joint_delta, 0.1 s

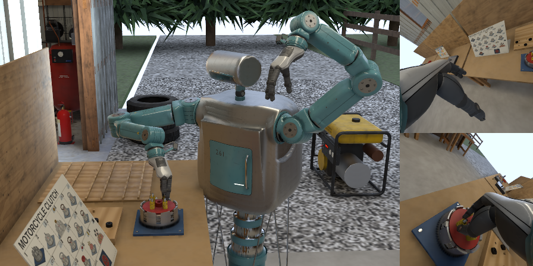R joints 86 47 -81 127 66 -58 25, 429 -73 95, 3 4 -100, 55 84 4, 9, tips 15 30 125, 16 64 126, 6 43 70. L joints 22 130 42 101 -52 93 -145, 325 306 496, 0 0 -100, -100 0 0, 96, tips 15 12 123, 21 -106 124, 4 -106 125. Torso joints 274. Base. Camera 1563 1000 776, -75 -60 -28, -63 78 0

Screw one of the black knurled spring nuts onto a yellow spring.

R525499518496539482492501t499500500i500499500m500500501 B500500500
